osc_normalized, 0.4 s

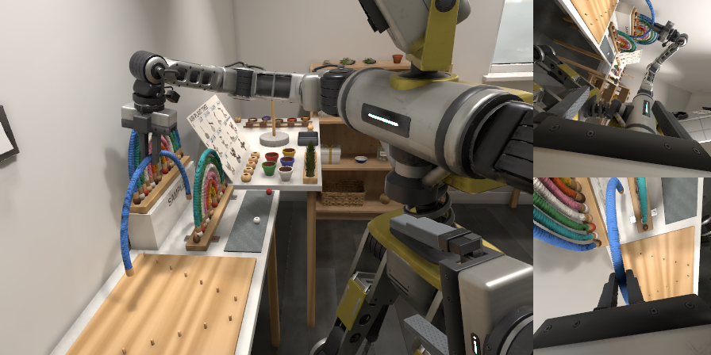R 473 -371 297, 16 -10 -98, -84 51 -18, 16. L 249 233 329, -9 -96 -25, 6 -26 96, 110. Base. Camera 488 456 587, -31 -85 -42, -93 37 -5

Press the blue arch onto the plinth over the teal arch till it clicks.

[-0.339, -0.497, -0.036, 0.007, -0.005, 0.112, 1.00, 0.000, 0.000, 0.000, 0.000, 0.000, 0.000, -1.00, 0.000, 0.000, 0.000]
